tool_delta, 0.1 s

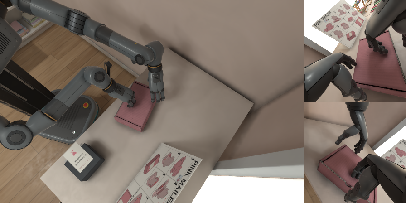R -113 794 339, 0 100 1, 94 1 -34, 42, tips 16 -2 123, 24 54 123, 6 59 124, -14 63 121. L 13 789 381, -2 100 9, -20 -9 97, 82, tips 17 3 124, 28 -96 125, 6 -96 125, -17 -96 121. Base. Camera 878, 1 92 38, 100 -1 0

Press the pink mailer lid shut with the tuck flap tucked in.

R499501501500500500501t500500500i500501500m500501500r500501500 L500501510497500500499t500499500i500500500m500500500r500500500 B500500500
